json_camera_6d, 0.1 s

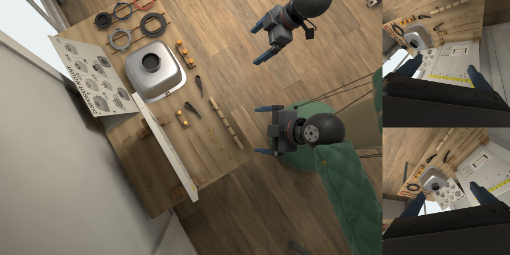R 209 -263 807, -46 28 84, -1 95 -33, 110. L 207 8 764, -46 -1 89, 0 100 1, 110. Base. Camera 1261, -1 -16 -99
{"right": {"position": [0.209, -0.263, 0.807], "rotation": [0.886, 0.161, 0.435, -0.012, 0.945, -0.326], "gripper": 0.110}, "left": {"position": [0.207, 0.008, 0.764], "rotation": [0.887, -0.002, 0.462, -0.003, 1.000, 0.010], "gripper": 0.110}, "base": [0.000, 0.000, 0.000]}

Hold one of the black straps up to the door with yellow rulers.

{"right": {"position": [0.209, -0.264, 0.807], "rotation": [0.886, 0.161, 0.435, -0.012, 0.945, -0.326], "gripper": 0.110}, "left": {"position": [0.208, 0.006, 0.764], "rotation": [0.887, -0.001, 0.462, -0.004, 1.000, 0.009], "gripper": 0.110}, "base": [0.025, -0.038, 0.064]}
